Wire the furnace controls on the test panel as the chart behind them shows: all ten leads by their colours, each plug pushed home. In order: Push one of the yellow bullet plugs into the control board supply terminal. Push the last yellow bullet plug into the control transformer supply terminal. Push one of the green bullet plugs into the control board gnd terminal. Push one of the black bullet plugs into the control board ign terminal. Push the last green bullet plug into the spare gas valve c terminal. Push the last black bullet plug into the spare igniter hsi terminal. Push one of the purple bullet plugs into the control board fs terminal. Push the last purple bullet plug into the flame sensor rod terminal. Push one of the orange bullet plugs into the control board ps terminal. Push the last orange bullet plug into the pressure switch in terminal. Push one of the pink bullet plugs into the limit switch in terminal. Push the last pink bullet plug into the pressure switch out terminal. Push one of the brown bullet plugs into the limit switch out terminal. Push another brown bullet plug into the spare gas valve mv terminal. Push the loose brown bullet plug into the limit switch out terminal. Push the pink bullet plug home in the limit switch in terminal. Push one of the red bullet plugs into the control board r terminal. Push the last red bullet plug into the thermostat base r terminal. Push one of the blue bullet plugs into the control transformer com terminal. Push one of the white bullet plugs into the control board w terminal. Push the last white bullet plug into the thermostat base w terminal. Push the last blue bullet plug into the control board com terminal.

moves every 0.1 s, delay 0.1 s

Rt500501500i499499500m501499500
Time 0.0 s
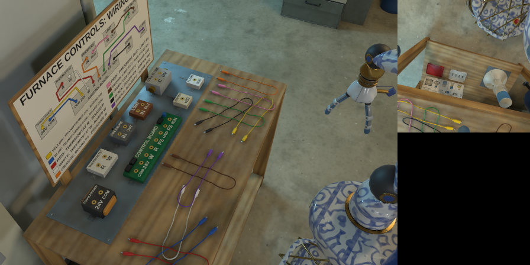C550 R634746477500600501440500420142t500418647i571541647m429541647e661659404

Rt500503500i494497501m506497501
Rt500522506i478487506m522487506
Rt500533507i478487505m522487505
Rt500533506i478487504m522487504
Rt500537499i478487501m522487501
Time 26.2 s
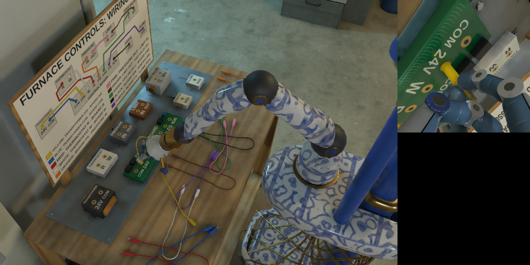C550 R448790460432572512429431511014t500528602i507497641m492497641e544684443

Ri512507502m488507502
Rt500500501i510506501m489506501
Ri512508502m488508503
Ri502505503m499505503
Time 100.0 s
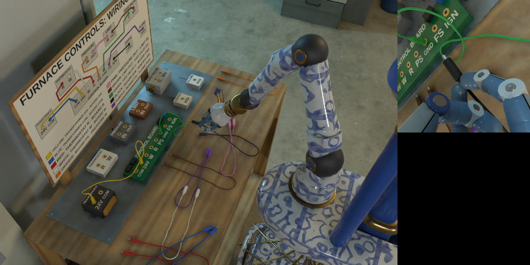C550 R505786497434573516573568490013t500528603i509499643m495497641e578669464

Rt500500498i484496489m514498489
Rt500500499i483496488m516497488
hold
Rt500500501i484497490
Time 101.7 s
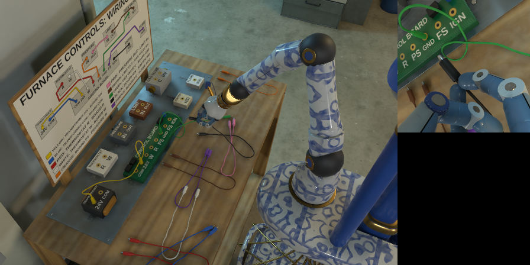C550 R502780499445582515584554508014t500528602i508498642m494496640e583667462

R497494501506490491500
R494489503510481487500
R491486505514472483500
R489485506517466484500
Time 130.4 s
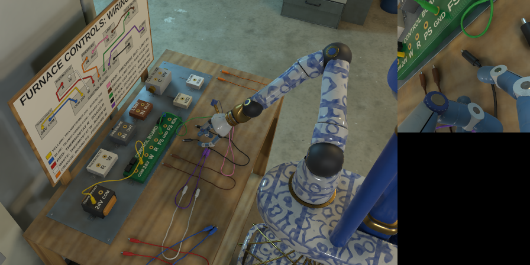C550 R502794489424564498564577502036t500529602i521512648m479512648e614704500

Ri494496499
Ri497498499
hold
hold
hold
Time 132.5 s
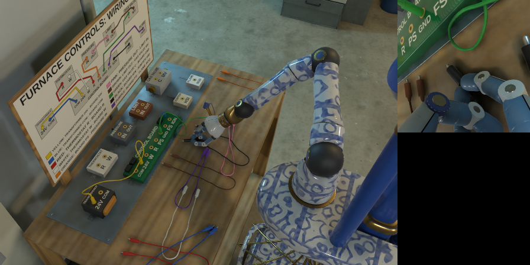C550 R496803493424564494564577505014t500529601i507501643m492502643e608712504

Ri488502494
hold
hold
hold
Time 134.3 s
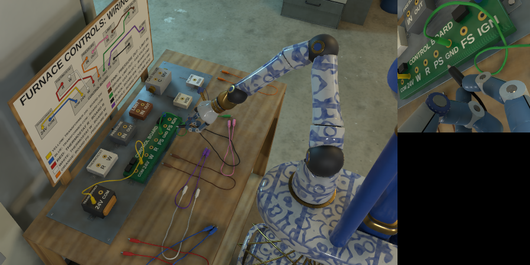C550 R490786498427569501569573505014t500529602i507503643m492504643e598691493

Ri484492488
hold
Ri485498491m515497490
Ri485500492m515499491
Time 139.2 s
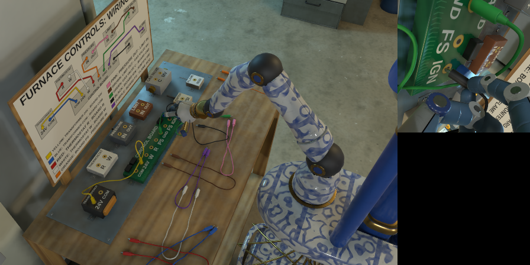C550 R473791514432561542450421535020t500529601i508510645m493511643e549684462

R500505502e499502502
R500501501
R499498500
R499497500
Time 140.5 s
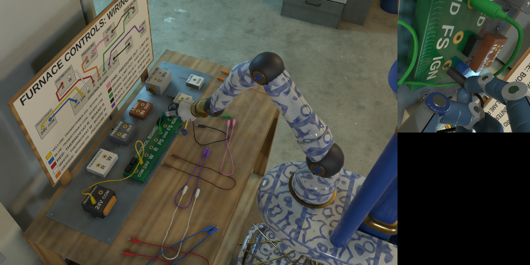C550 R474790514433561541450421535017t500529601i507507644m492507644e550683462

R503512497
R503511495
hold
R500510498
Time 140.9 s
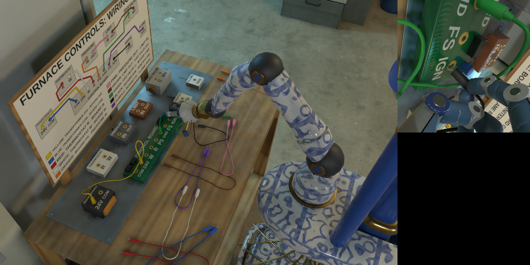C550 R475791514433561542450421535021t500529602i506510644m490510644e550684462

R498509500
R497506501
R497502501
R498499500
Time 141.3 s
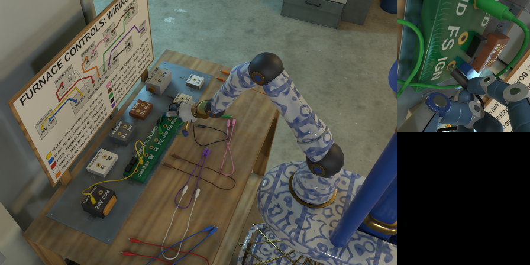C550 R474791515433561542450421535020t500529602i506509644m490509644e550684462

R498497500
hold
Rm516495490
Rt500500501i485495491m515496491
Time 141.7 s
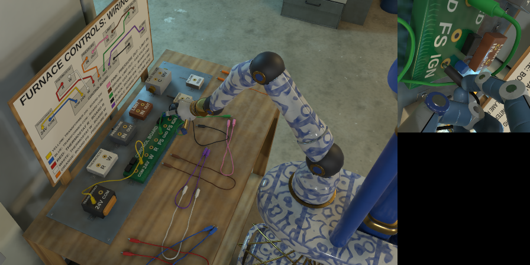C550 R473789515433562541449422535014t500529602i507502643m491502642e551683461

hold
Rt500500499
R501504499
R502507498
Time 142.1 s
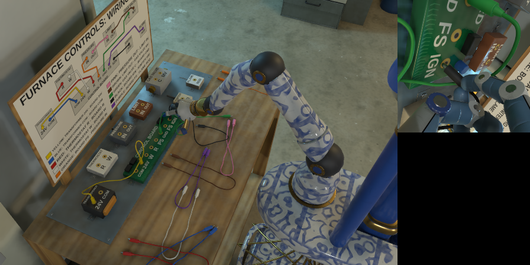C550 R473789515433562541449422535014t500529602i507502643m492502642e551683461

R503510498
R503513498
R502514499
R500514500t500500501
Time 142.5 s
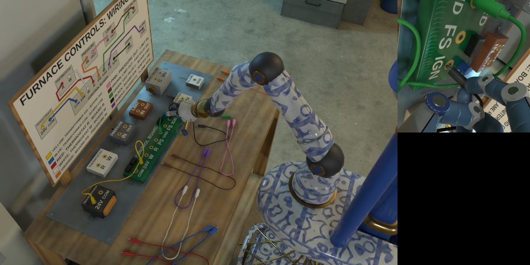C550 R474791515433561542450421535018t500529601i506508644m490508644e550683462

R499512501
R500511501
R500509499
R501507496
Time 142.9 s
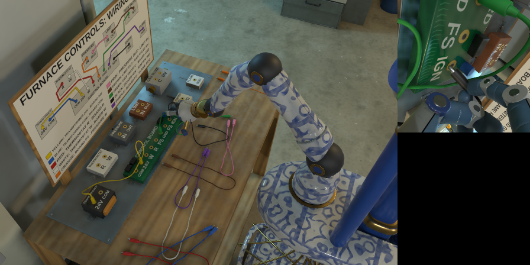C550 R474792516433561542450421535021t500529602i504510644m488509645e549685463

R501503494t500499499
R500500495
R499498497
R499496498
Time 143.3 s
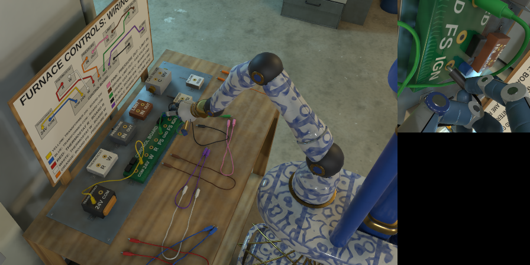C550 R474791515433562542449421535017t500528601i506506644m489507645e550684462

R499497499
Rt500501502
Rm516496491
hold
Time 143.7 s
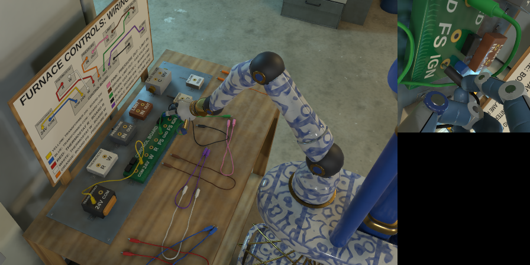C550 R473789515433562541449422535014t500528602i506502643m491502643e551683461

hold
R500497500t500500498i485495490m515497491
R500491500
R501487500
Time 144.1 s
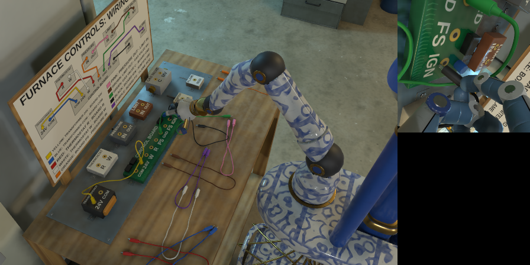C550 R473788515434562541449422536012t500529602i506501642m492501642e551682461

R501486499
R500490499
R500496500
hold
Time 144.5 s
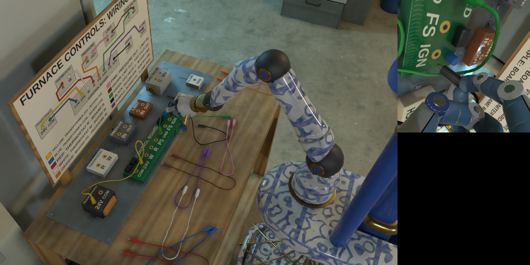C550 R474784515434563541448422536012t500529601i506500642m492501642e554679460

hold
R499500500
R497503500501500501500
R495507500
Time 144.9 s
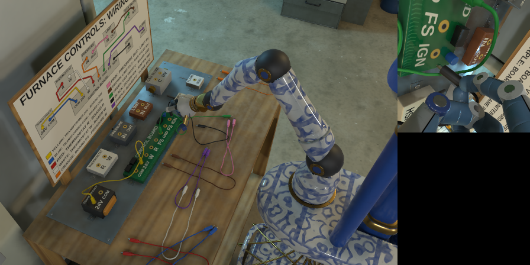C550 R473784515434562541449422536012t500528601i506500642m492501642e554679460

R494509500502500501500
R495508500
R497507499501500501500
R500507500
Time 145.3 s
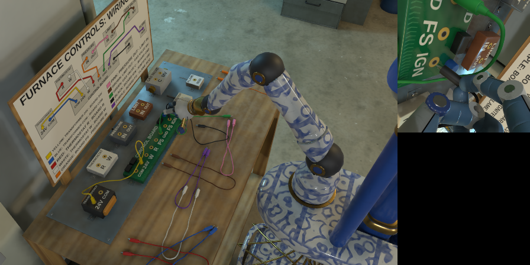C550 R471787515433561542450420534012t500529601i506500642m492501642e550682460

R500505502
R499503504
R498502505
R499502504
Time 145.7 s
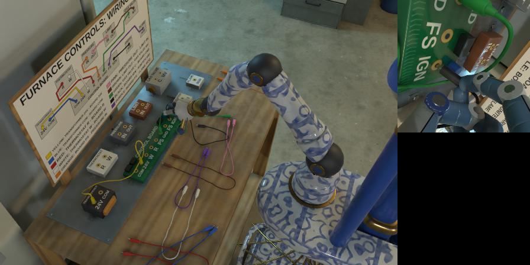C550 R470789516432560543450420534012t500529601i505500642m492501642e549684461

R500502501
R501502498
R502502497
R502502498
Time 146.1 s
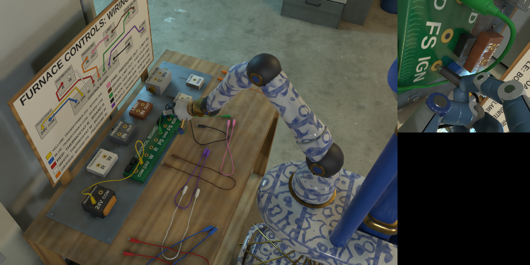C550 R470789516432560543450420534012t500529601i505501642m492501642e549684461

R501502499
hold
hold
R504503497
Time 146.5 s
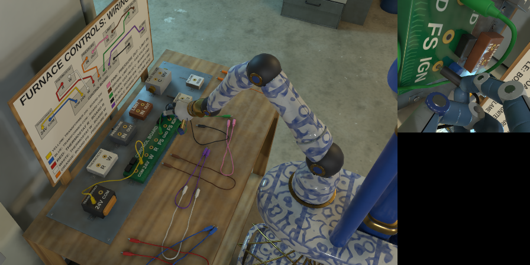C550 R471789516432560543450420534012t500529601i505501642m492502642e549684461

R508504495
R508505494
R506506496t500500501
R503509499
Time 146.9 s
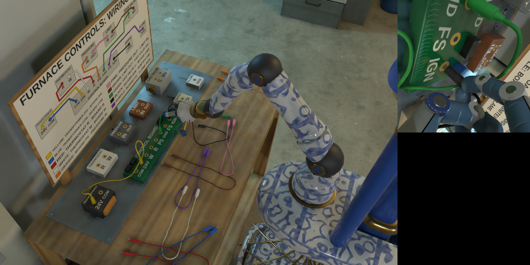C550 R473790514432560543451420533013t500528601i506503643m492504643e549684461

R502511500t500499499
R503511497t500499499i486492490m514493491
R503511495
R501507498t500500501
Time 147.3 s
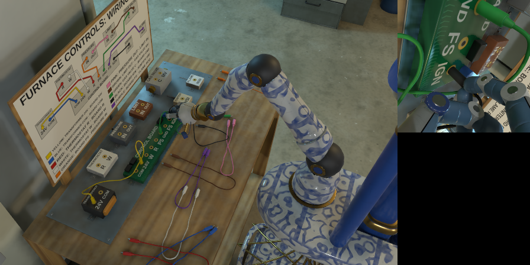C550 R474792514432559543451419533015t500528601i506506644m492506643e548685461

R499506500
R498502501
R498499501
R498496501
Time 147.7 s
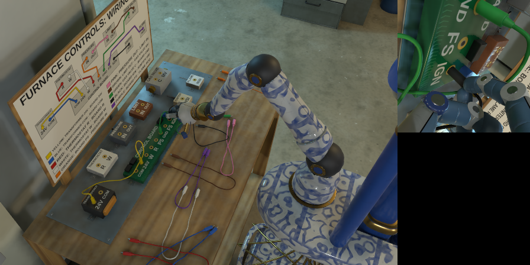C550 R474792514432559543451420533014t500528602i506504643m492505643e548685461

R498494501
R499495500
hold
hold
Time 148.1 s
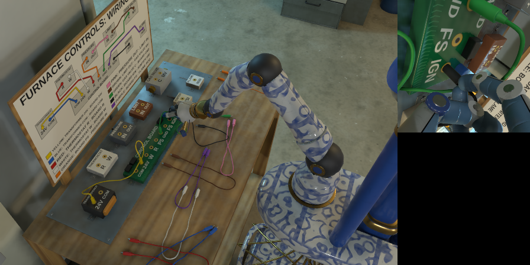C550 R473790514433560543450420534012t500528602i506499642m492499642e549684461

hold
Ri513507503m489506501
Ri511507502m491505499
Rt500500501i511507501m491505499
Ri508506503m493505503
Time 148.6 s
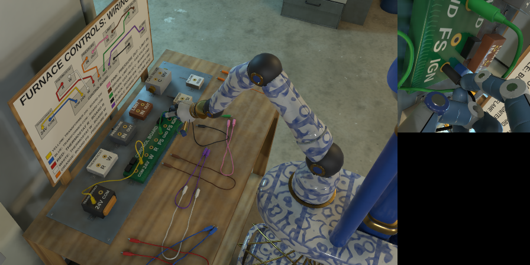C550 R473790514432560543450420534019t500528602i511502643m488502641e549683461

Ri501503503m499504505
Ri498502503m503502504
Rt500500499i496500501m503502503
Rt500500498
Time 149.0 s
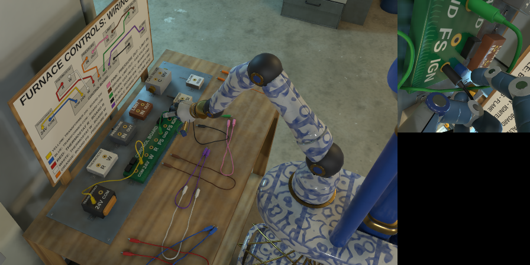C550 R473790514432560543450420534027t500528603i517508646m484507645e549683461

Ri498500500m501501501
hold
Rt500500501
hold
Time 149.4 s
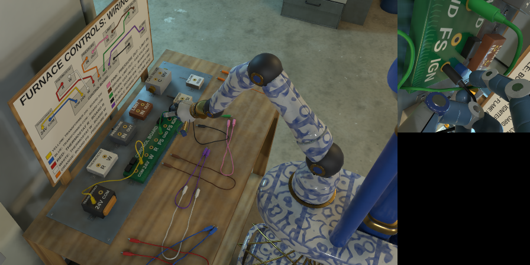C550 R473790514432560543450420534024t500528601i514508647m486507646e549683461

R501499499
R506494496t500500501
R513487493
R521480490499500496500
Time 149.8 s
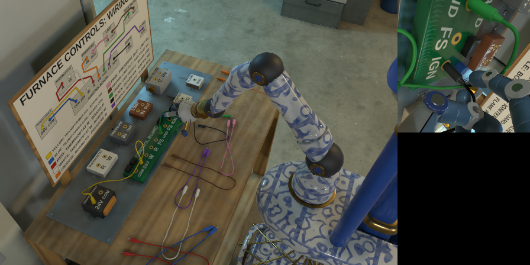C550 R475788513432560543450420534024t500528602i514508647m487507646e550682460

R524476490497499490500
R520479492494497481500
R515483497492496473500
R513484502491494468500
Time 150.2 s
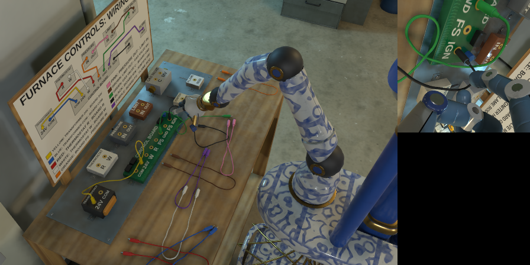C550 R484780509444574537435433536024t500528603i514508647m487508646e560673455

R516484505492491467500
R523486509494487467500
R528492510495484467500
R530500511495483468500
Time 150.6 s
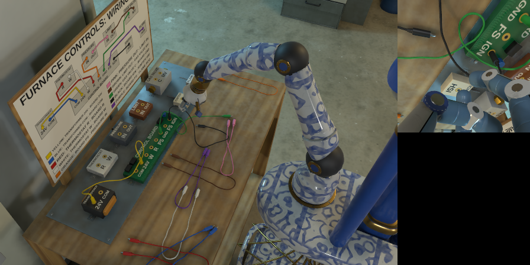C550 R493775511481595524407474528024t500528603i514508647m487508646e565672459

R531507512494483469500
R530515512492482469500
R527521510490483469500
R521523507490487468500
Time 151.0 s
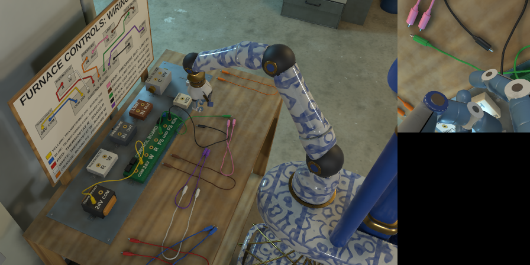C550 R507779516519597515402519502024t500528603i514508647m487508646e559680467

R516523505493491468500
R511521504496496470500
R508518503499500472500
R506516502501502476500
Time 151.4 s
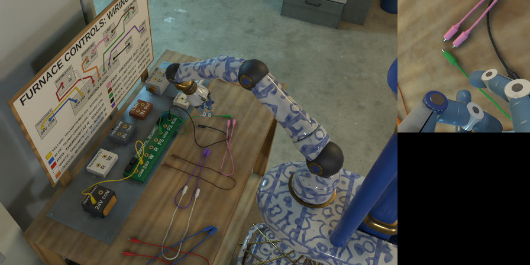C550 R515787518557581509419558489024t500528602i514508647m487508646e544700473

R506515501502502481500
R507515500502502487500
R507514501501501493500
R504509501
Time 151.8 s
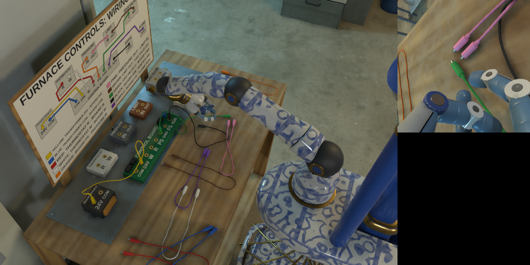C550 R518793519575565508435576493024t500528603i514508647m487508646e534718474

hold
hold
hold
R506502504500501502500
R513506509500503504500
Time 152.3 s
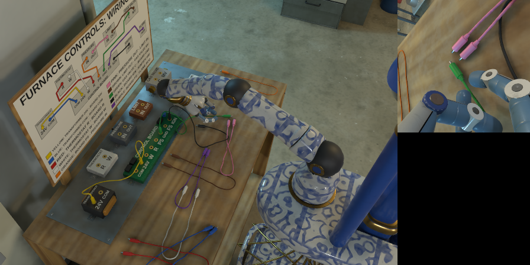C550 R519795519576565508436576493024t500528603i514508647m487508646e533720474

R516510512500504507500
R515514512500505508500
R510514508
R505511504499501502500
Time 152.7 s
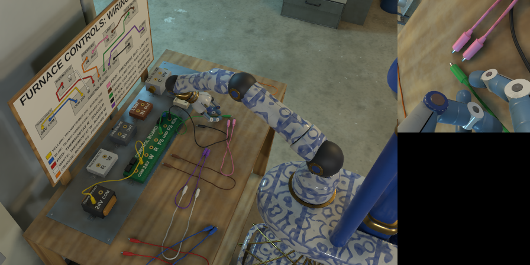C550 R524799523571571504429571497024t500528602i514508647m487508646e538717478

R502506501
hold
Ri500503501m499503502
Ri501505502m499504503
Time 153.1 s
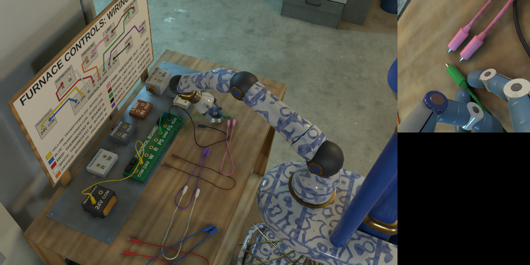C550 R526802524569572503428569497022t500528603i513506646m487506646e539717479

Ri501507502m498506503
Ri501508502m498508503
Ri502509503m496509503
R500501501
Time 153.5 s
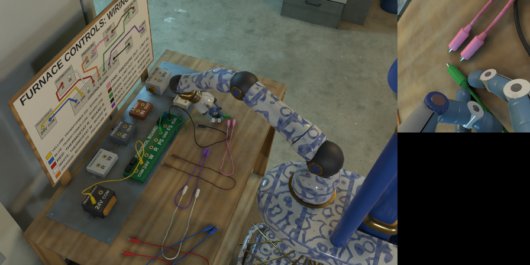C550 R526802524569572503428569497022t500528603i513507646m488507647e539717479

R501500501
hold
R502501501
R502503501
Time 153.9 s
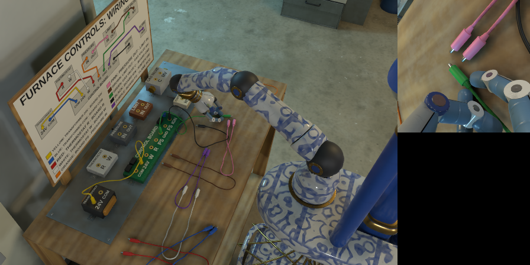C550 R526801524569572503428569497024t500528602i513509648m488509647e539717479

R501505501
R501505501i500498499m498497499
Ri500497498m497496499
Ri500497497m496496498
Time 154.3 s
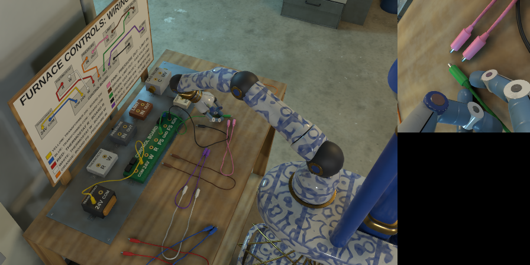C550 R526801524569572503428569497023t500528602i513508647m488508647e539717480

Ri501500498m495499499
Ri501503500m496503501
Ri501503502m500503502
Ri484493492m509499501
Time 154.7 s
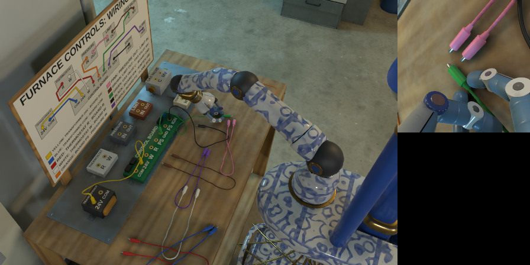C550 R527802525569572503428569497024t500528603i513506644m484505645e539717480

Rt500500499i481492488m520493488
Ri483492488m520494488
hold
Ri489497492m511501494
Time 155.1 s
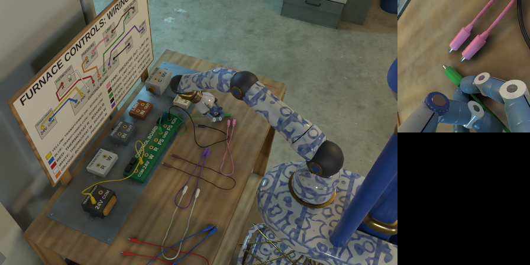C550 R526802525569572503428569497013t500528602i506501641m491500642e539717480

Rt500500501m510502496
Rm509503497
Ri488497491
Ri488496491m508503497
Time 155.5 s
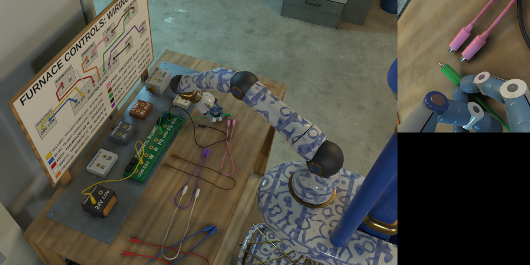C550 R526802525569572503428569497012t500528602i506501641m492500641e539717480

hold
hold
R500493500
R499484501501500501500
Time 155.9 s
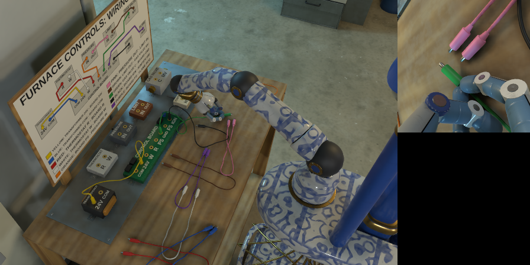C550 R526802525569572503428569497012t500528603i506501640m492500641e539717480

R495474503502499505500
R491469504503497509500
R487470507503496510500
R485475508503497509500
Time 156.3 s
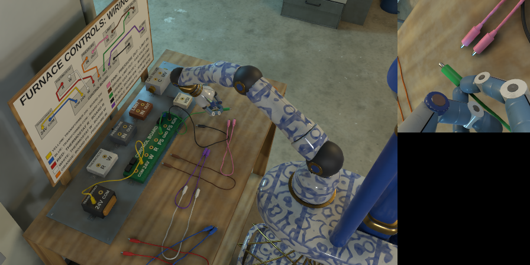C550 R524793526564577507423564497012t500528603i506501640m492500641e542708478

R490486506502498505500
R497495502
hold
R500500500
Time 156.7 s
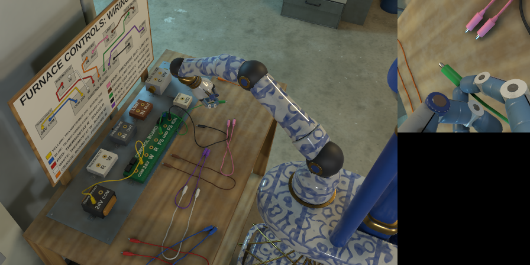C550 R520786528557581511419558496012t500528603i506501640m492500641e544703476

Rt500500498i489496495m511498495
Rt500500499i483493486m518494486
hold
Rt500500501m518495487
Ri483497488m518499489
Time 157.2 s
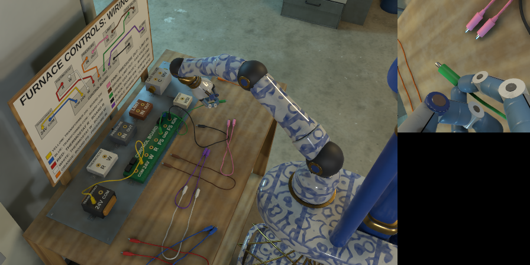C550 R520786528557581511419558496013t500528601i506498639m492497640e544703476

hold
hold
hold
hold
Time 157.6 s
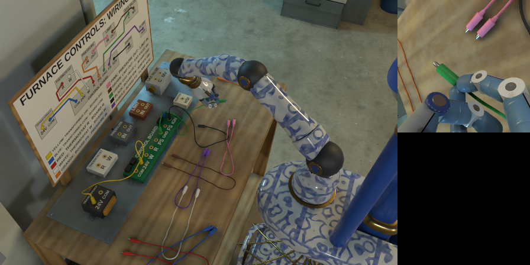C550 R520786528557581511419558496013t500528602i506497639m492496640e544703476

hold
R494488503500501505500
R488477507501502510500
R485472509503504517500
R482473511505507523500
